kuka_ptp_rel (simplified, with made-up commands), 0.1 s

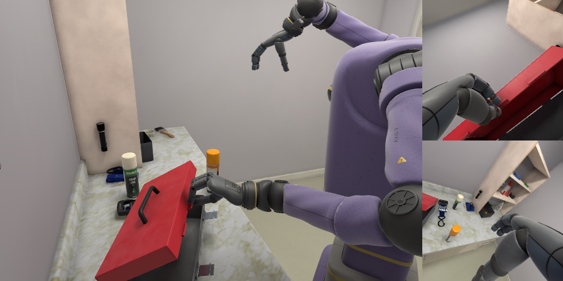R joints 121 4 -85 100 -99 96 -84, 410 61 458, 0 0 -100, 100 0 0, 83, tips 17 -11 104, 26 92 107, 7 92 107. L joints -22 65 -14 121 -53 -67 113, 421 481 192, 71 39 -59, -51 -30 -81, 0, tips 17 -33 105, 26 -47 106, 7 -47 106. Torso joints 396. Camera 88 943 573, 49 -79 -37, -85 -53 0

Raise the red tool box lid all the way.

L: PTP_REL {A1 -0.09, A2 4.50, A3 3.45, A4 1.00, A5 9.83, A6 1.18, A7 -2.18}
